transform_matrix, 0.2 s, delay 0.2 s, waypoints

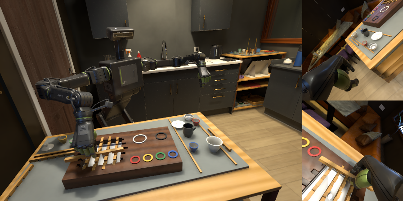R 491 -502 121, -11 9 -99, 80 -58 -14, 1, tips 15 34 125, 16 57 126, 6 45 65, -10 42 58, -22 41 52. L 517 341 180, 5 0 -100, -72 69 -3, 14, tips 15 -27 125, 16 -67 126, 6 -44 74, -10 -41 66, -22 -39 59. Base. Camera 1007 -655 536, -67 64 -39, 71 70 -7
right matrix: 0.590 0.800 -0.113 0.491 0.808 -0.583 0.091 -0.502 0.007 -0.145 -0.989 0.121; gripper: 0.001; thumb: 0.015 0.034 0.125; index: 0.016 0.057 0.126; middle: 0.006 0.045 0.065; ring: -0.010 0.042 0.058; little: -0.022 0.041 0.052
left matrix: -0.690 -0.722 0.050 0.517 -0.723 0.691 0.003 0.341 -0.036 -0.034 -0.999 0.180; gripper: 0.014; thumb: 0.015 -0.027 0.125; index: 0.016 -0.067 0.126; middle: 0.006 -0.044 0.074; ring: -0.010 -0.041 0.066; little: -0.022 -0.039 0.059
base: 0.000 0.000 0.000

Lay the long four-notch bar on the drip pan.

right matrix: 0.604 0.778 -0.171 0.443 0.797 -0.588 0.138 -0.451 0.007 -0.219 -0.976 0.098; thumb: 0.016 0.043 0.122; index: 0.018 0.047 0.123; ring: -0.010 0.043 0.057; little: -0.021 0.041 0.052
left matrix: -0.692 -0.720 0.050 0.517 -0.721 0.693 0.003 0.341 -0.037 -0.034 -0.999 0.179; index: 0.015 -0.066 0.126; little: -0.021 -0.038 0.058
base: 0.000 -0.001 0.001
